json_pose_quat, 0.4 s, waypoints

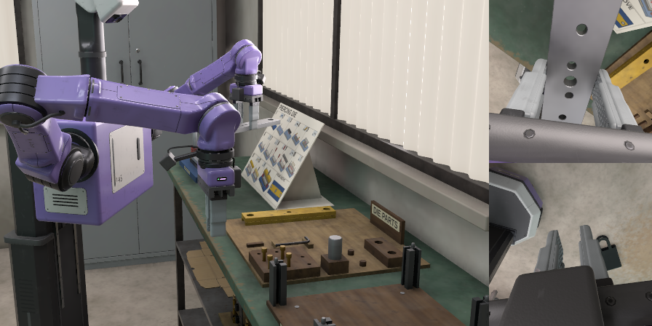R 451 -328 988, 0 -1 -100, 50 -87 0, 22. L 327 443 1036, 0 -1 -100, 87 -50 0, 50. Base. Camera 767 -1416 1404, -23 94 -25, 97 23 0
{"right": {"position": [0.451, -0.328, 0.988], "rotation": [0.002, 0.967, 0.256, -0.002], "gripper": 0.022}, "left": {"position": [0.327, 0.443, 1.036], "rotation": [0.002, 0.865, 0.502, -0.001], "gripper": 0.050}, "base": [0.000, 0.000, 0.000]}

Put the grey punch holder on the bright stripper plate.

{"right": {"position": [0.450, -0.330, 0.988]}, "left": {"position": [0.263, 0.592, 1.021], "rotation": [0.002, 0.723, 0.691, -0.001], "gripper": 0.040}}
